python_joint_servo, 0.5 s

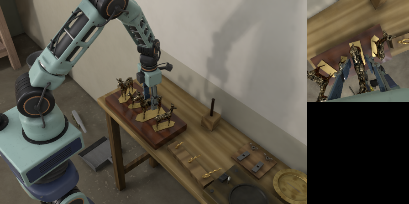R joints 24 40 23 113 -29 32 36, 480 -44 125, 2 -1 -100, -29 -96 0, 54. Torso joints 452. Base. Camera -243 -759 1081, 52 50 -69, 69 -72 0
arm.servo_j([0.426, 0.693, 0.406, 1.978, -0.514, 0.552, 0.634])
arm.gripper.move(0.054)
torso.move(0.452)
base.move(0.000, 0.000, 0.000)

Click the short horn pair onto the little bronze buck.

arm.servo_j([0.462, 0.638, 0.442, 1.980, -0.476, 0.606, 0.594])
